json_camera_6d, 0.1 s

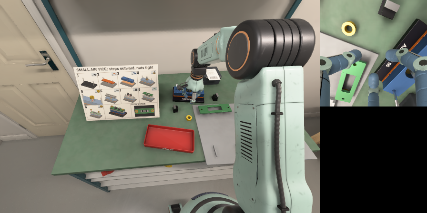R 173 -48 789, 1 63 78, 7 -78 62, 43, tips 0 -30 146, 26 15 146, -26 15 146. Base. Head -5 52. Camera 700, 0 -62 -79
{"arm": {"position": [0.173, -0.048, 0.789], "rotation": [-0.998, -0.050, 0.049, 0.070, -0.778, 0.624], "gripper": 0.043, "thumb": [0.000, -0.030, 0.146], "index": [0.026, 0.015, 0.146], "middle": [-0.026, 0.015, 0.146]}, "base": [0.000, 0.000, 0.000], "head": [-0.089, 0.908]}

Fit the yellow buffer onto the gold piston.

{"arm": {"position": [0.169, -0.004, 0.776], "rotation": [-0.998, -0.056, 0.042, 0.070, -0.778, 0.624], "gripper": 0.043, "thumb": [0.000, -0.030, 0.146], "index": [0.026, 0.015, 0.146], "middle": [-0.026, 0.014, 0.146]}, "base": [0.000, 0.000, 0.000], "head": [-0.088, 0.908]}
